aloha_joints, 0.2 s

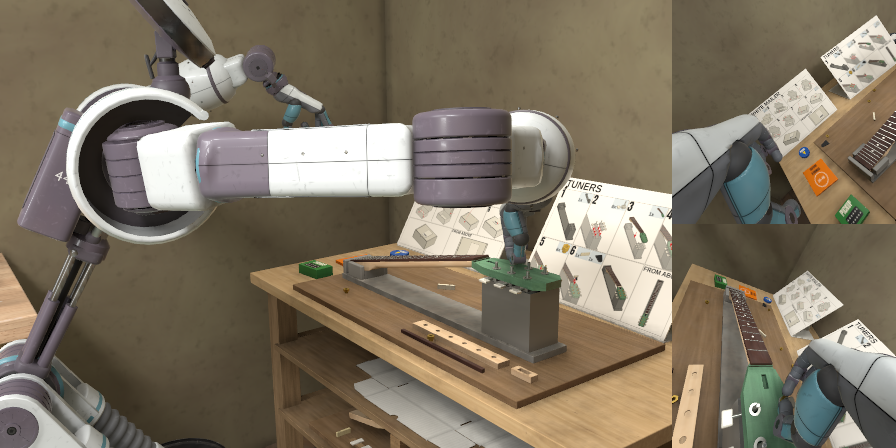R joints 124 51 -102 98 106 -48 -23, 760 -159 169, 0 -1 -100, 45 89 -1, 0, tips 24 43 134, 27 72 136, 9 54 92. L joints 115 97 -67 121 85 -73 26, 561 517 352, 1 0 -100, -100 0 -1, 42, tips 22 -16 147, 21 -101 148, 9 -55 93. Torso joints 424. Base. Camera -19 -1274 566, 33 92 -23, 94 -35 -4
[2.009, 1.694, -1.169, 2.115, 1.482, -1.269, 0.454, 0.35, 0.022, -0.016, 0.147, 0.021, -0.101, 0.148, 0.009, -0.055, 0.093, 2.170, 0.894, -1.783, 1.719, 1.843, -0.830, -0.395, 0.00, 0.024, 0.043, 0.134, 0.027, 0.072, 0.136, 0.009, 0.054, 0.092, 0.424, 0.000, 0.000, 0.000]

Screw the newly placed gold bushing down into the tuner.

[2.008, 1.695, -1.170, 2.115, 1.483, -1.268, 0.453, 0.35, 0.021, -0.016, 0.147, 0.021, -0.101, 0.148, 0.009, -0.055, 0.092, 2.147, 0.887, -1.756, 1.694, 1.899, -0.857, -0.492, 0.00, 0.024, 0.045, 0.132, 0.027, 0.070, 0.134, 0.009, 0.054, 0.091, 0.424, 0.000, 0.000, 0.000]
